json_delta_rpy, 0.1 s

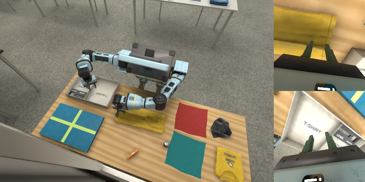R 386 -429 163, 1 1 -100, 73 -69 0, 40. L 468 -140 44, -1 1 -100, -2 -100 -1, 40. Base. Camera 878 167 1136, -51 -19 -84, -33 95 -2

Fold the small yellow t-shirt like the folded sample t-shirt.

{"right": {"position": {"x": -0.7, "y": -2.2, "z": 0.3}, "rotation": {"roll": 0.1, "pitch": 0.3, "yaw": -0.4}}, "left": {"position": {"x": 0.1, "y": -2.3, "z": -0.7}}}
